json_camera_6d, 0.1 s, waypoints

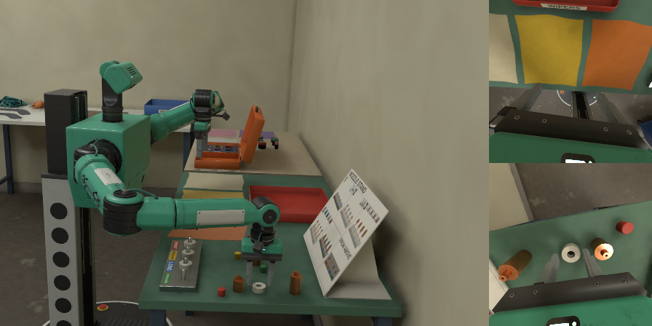R 43 332 1403, -5 96 26, -100 -4 -3, 47. L -169 -48 1974, -5 96 26, -10 26 -96, 110. Base. Camera 713, 5 -96 -26
{"right": {"position": [0.043, 0.332, 1.403], "rotation": [0.017, 0.263, -0.965, -0.999, -0.045, -0.030], "gripper": 0.047}, "left": {"position": [-0.169, -0.048, 1.974], "rotation": [0.994, 0.075, -0.081, -0.097, 0.255, -0.962], "gripper": 0.110}, "base": [0.000, 0.000, 0.000]}

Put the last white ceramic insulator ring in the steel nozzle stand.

{"right": {"position": [0.042, 0.348, 1.407], "rotation": [0.017, 0.263, -0.965, -0.998, -0.047, -0.031], "gripper": 0.047}, "left": {"position": [-0.169, -0.048, 1.975], "rotation": [0.994, 0.074, -0.081, -0.097, 0.255, -0.962], "gripper": 0.110}, "base": [0.000, 0.000, 0.000]}
